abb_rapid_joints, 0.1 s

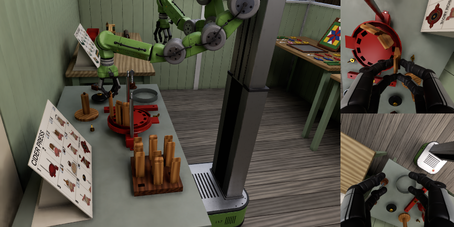R joints 62 -27 91 54 107 163 -77, 258 -532 331, 0 0 -100, -53 85 0, 50, tips 18 -33 147, 18 33 147, -18 33 146, -18 -32 146. L joints -17 35 17 48 136 125 -16, 616 34 219, -1 0 -100, 98 19 -1, 8, tips 18 12 146, 18 -13 146, -18 -4 146, -18 6 146. Torso joints 819. Base. Camera 591 1223 765, -20 -85 -48, -98 20 6
T_ROB_R: MoveAbsJ [62.1,-27.4,91.3,53.9,106.9,162.6,-77.3], vmax, fine, tool0;
T_ROB_R: g_MoveTo 50.0;
T_ROB_R: Set_thumb [18.4,-33.1,146.6];
T_ROB_R: Set_index [18.4,32.9,146.8];
T_ROB_R: Set_middle [-18.4,33.0,146.4];
T_ROB_R: Set_ring [-18.4,-32.5,146.3];
T_ROB_L: MoveAbsJ [-16.7,35.5,16.8,47.8,136.3,125.1,-16.0], vmax, fine, tool0;
T_ROB_L: g_MoveTo 8.2;
T_ROB_L: Set_thumb [18.4,11.6,145.8];
T_ROB_L: Set_index [18.4,-12.6,145.7];
T_ROB_L: Set_middle [-18.4,-4.5,145.8];
T_ROB_L: Set_ring [-18.4,5.6,145.6];
Set_torso [819.4];
Set_base [0.0,0.0,0.0];

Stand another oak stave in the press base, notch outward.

T_ROB_R: g_MoveTo 50.1;
T_ROB_R: Set_index [18.4,33.3,146.7];
T_ROB_R: Set_middle [-18.4,33.4,146.4];
T_ROB_R: Set_ring [-18.4,-32.4,146.2];
T_ROB_L: MoveAbsJ [-17.8,32.7,17.7,50.5,135.7,125.8,-12.0], vmax, fine, tool0;
T_ROB_L: g_MoveTo 0.0;
T_ROB_L: Set_thumb [18.4,-2.9,139.1];
T_ROB_L: Set_index [18.4,9.0,135.2];
T_ROB_L: Set_middle [-18.4,18.8,132.4];
T_ROB_L: Set_ring [-18.4,-15.8,133.2];
Set_base [-0.1,-0.1,0.0];
